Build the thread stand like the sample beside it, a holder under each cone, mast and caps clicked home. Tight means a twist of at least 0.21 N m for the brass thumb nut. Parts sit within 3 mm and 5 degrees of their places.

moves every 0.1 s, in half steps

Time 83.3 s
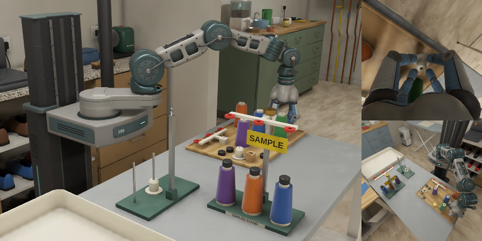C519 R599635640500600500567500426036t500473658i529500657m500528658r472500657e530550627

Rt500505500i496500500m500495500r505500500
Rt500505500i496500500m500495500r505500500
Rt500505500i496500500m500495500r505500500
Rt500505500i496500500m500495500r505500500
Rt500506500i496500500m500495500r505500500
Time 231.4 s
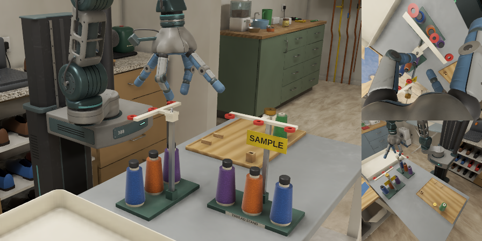C519 R499569511508600494556501583042t500469657i624500638m500530657r376500638e438513561

R502500501
hold
hold
hold
Rt500497501i499500501m500503501r501500501
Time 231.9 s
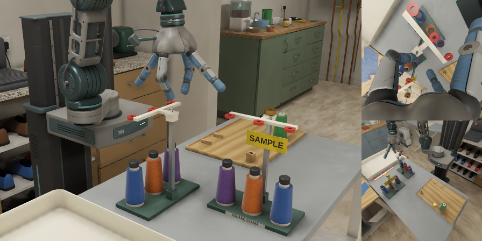C519 R499569511508599494555500583042t500469657i624500638m500530657r376500638e438513561

Rt500482505i492500507m500518505r508500507
Rt500460505i481500514m500541506r519500514
Rt500450501i474500517m500554501r526500517
Rt500456495i476500513m500547495r523500513
Ri485500507
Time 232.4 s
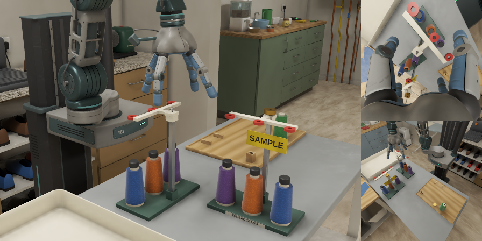C519 R499569511508599494555500583154t500413660i598500656m500586660r402500656e438513561

hold
hold
hold
R520498509496496494500t500512500i487500501m500488500r513500500
R544496520491492488500
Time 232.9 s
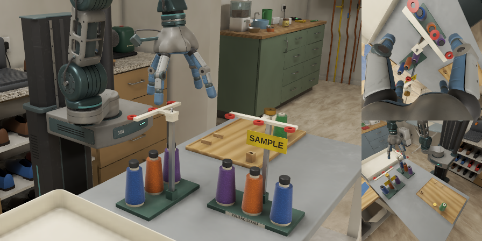C519 R500569512510599493554500584160t500410658i591500658m500591658r409500658e438513561

R567492531487486483500t500510500i488500500m500488500r511500500
R582490539482484479500t500510499i490500499m500489499r510500499
R589490541479482475500t500510500i490500500m500489500r511500500
R594490545479482475500t500510500i489500500m500489500r511500500
R597490544477482475500t500511500i489500500m500488500r511500500
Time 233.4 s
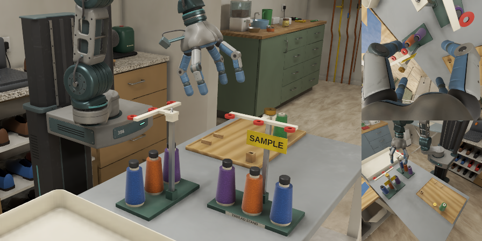C519 R525566523533592480541506591122t500429658i571500658m500570658r429500658e439511567

R597492544477482475500t500511500i489500500m500488500r511500500
R596490546480482478500t500511500i489500500m500488500r511500500
R595490548486482480500t500511500i489500500m500488500r511500500
R595494550492482482500t500511500i489500500m500488500r511500500
R595494550497482484500t500512500i489500500m500488500r512500500
